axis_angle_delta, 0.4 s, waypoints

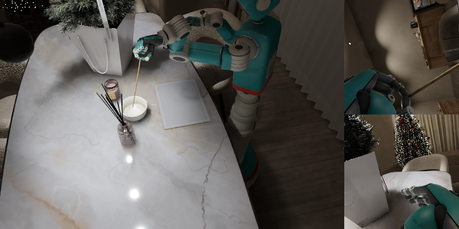R 397 -13 240, 49 81 -32, 85 -52 -1, 63, tips 10 -8 81, 14 69 82, 3 70 83, -8 70 80, -19 69 68. L 248 473 429, -15 86 -49, -84 -37 -39, 0, tips 11 -25 72, 13 -34 74, 4 -29 42, -6 -26 38, -13 -25 36. Camera -197 946 933, 37 -52 -77, -83 -55 -2

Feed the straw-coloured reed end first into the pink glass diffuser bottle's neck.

right position: 0.0 0.0 0.0; rotation: 0.63 -0.42 -0.65 0.1
left position: 2.4 -0.6 2.9; rotation: 0.58 0.67 -0.47 17.3; gripper: 0.1; thumb: 0.3 -1.0 -0.6; index: 0.2 1.0 -0.7; middle: 0.0 0.0 0.1; ring: 0.0 0.0 0.0; little: 0.0 0.0 0.0
